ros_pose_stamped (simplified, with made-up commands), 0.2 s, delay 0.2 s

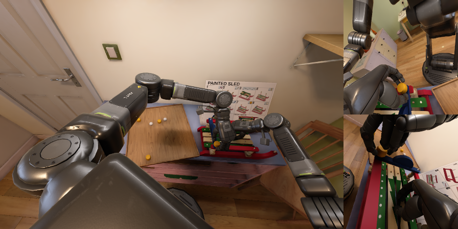R 527 -47 79, 1 1 -100, -1 100 1, 16, tips 15 31 124, 23 62 125, 7 62 125, -10 40 66, -22 39 59. L 395 12 145, 0 1 -100, 63 78 1, 29, tips 16 -24 125, 24 -69 125, 5 -67 126, -10 -43 56, -22 -42 51. Base. Head 34 49. Camera 55 46 658, 54 37 -75, 57 -82 0
right_pose: {position: {x: 0.5271, y: -0.0473, z: 0.0789}, orientation: {x: -0.006, y: 1.000, z: 0.003, w: 0.003}}
right_gripper: {position: 0.0161}
right_thumb: {thumb_x: 0.0153, thumb_y: 0.0313, thumb_z: 0.1237}
right_index: {index_x: 0.0233, index_y: 0.0624, index_z: 0.1248}
right_middle: {middle_x: 0.0068, middle_y: 0.0625, middle_z: 0.1250}
right_ring: {ring_x: -0.0098, ring_y: 0.0401, ring_z: 0.0660}
right_little: {little_x: -0.0216, little_y: 0.0386, little_z: 0.0594}
left_pose: {position: {x: 0.3950, y: 0.0124, z: 0.1450}, orientation: {x: -0.334, y: -0.943, z: -0.003, w: 0.002}}
left_gripper: {position: 0.0293}
left_thumb: {thumb_x: 0.0157, thumb_y: -0.0237, thumb_z: 0.1245}
left_index: {index_x: 0.0245, index_y: -0.0686, index_z: 0.1253}
left_middle: {middle_x: 0.0055, middle_y: -0.0675, middle_z: 0.1261}
left_ring: {ring_x: -0.0099, ring_y: -0.0430, ring_z: 0.0558}
left_little: {little_x: -0.0218, little_y: -0.0416, little_z: 0.0507}
base: {forward: 0.0000, left: 0.0000, turn_left: 0.000}
head: {pan: 0.601, tilt: 0.849}

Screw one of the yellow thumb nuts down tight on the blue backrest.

right_pose: {position: {x: 0.5246, y: -0.0523, z: 0.0608}, orientation: {x: -0.006, y: 1.000, z: 0.003, w: -0.002}}
right_gripper: {position: 0.0320}
right_thumb: {thumb_x: 0.0124, thumb_y: 0.0161, thumb_z: 0.1264}
right_index: {index_x: 0.0233, index_y: 0.0625, index_z: 0.1249}
right_middle: {middle_x: 0.0069, middle_y: 0.0626, middle_z: 0.1250}
right_ring: {ring_x: -0.0099, ring_y: 0.0405, ring_z: 0.0659}
right_little: {little_x: -0.0213, little_y: 0.0388, little_z: 0.0588}
left_pose: {position: {x: 0.3964, y: 0.0118, z: 0.1454}, orientation: {x: 0.035, y: -0.999, z: -0.002, w: 0.000}}
left_gripper: {position: 0.0328}
left_thumb: {thumb_x: 0.0149, thumb_y: -0.0230, thumb_z: 0.1245}
left_index: {index_x: 0.0234, index_y: -0.0699, index_z: 0.1253}
left_middle: {middle_x: 0.0064, middle_y: -0.0712, middle_z: 0.1252}
left_ring: {ring_x: -0.0099, ring_y: -0.0411, ring_z: 0.0631}
left_little: {little_x: -0.0214, little_y: -0.0395, little_z: 0.0567}
base: {forward: 0.0001, left: -0.0001, turn_left: 0.000}
head: {pan: 0.599, tilt: 0.849}
